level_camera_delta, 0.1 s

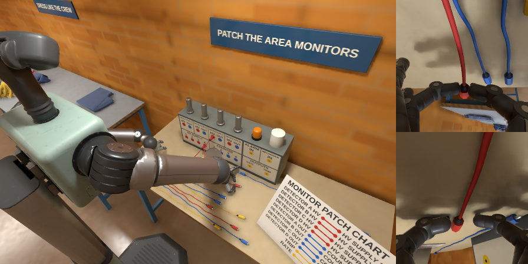R 114 1066 701, 58 81 -1, 14 -9 99, 26, tips 0 -23 128, 23 103 129, 0 21 131, -23 102 129. L -383 1020 959, -21 82 54, -88 9 -47, 8, tips 0 17 129, 23 -77 146, 0 -9 132, -23 -77 145. Base. Camera 1071, -6 68 73, 100 9 0

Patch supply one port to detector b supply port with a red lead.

R500502500500500500499t500500501i500500500m500498500r500499501 L501500500500500500492t500490493i500500500m500514491r500500500 B500500500
